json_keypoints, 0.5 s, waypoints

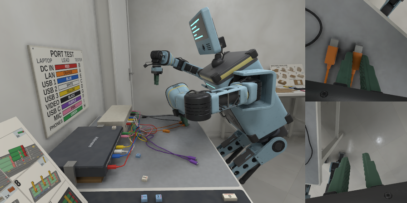R 511 -260 207, 3 2 -100, 35 -94 0, 23. L 346 97 15, -31 -15 -94, -44 90 0, 14. Base. Camera 513 1049 398, 2 -97 -25, -100 -2 -3
{"right": {"points": [507.6, -262.3, 327.0, 503.8, -240.3, 207.1, 518.8, -280.5, 207.0]}, "left": {"points": [383.4, 115.1, 128.1, 338.9, 112.7, 15.4, 353.7, 82.1, 15.3]}, "base": [0.0, 0.0, 0.000]}

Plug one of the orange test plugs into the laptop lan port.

{"right": {"points": [507.5, -262.4, 327.2, 503.7, -240.4, 207.4, 518.7, -280.7, 207.2]}, "left": {"points": [393.0, 119.2, 194.6, 351.5, 110.4, 81.9, 360.3, 92.5, 81.8]}, "base": [-0.1, 0.3, 0.000]}
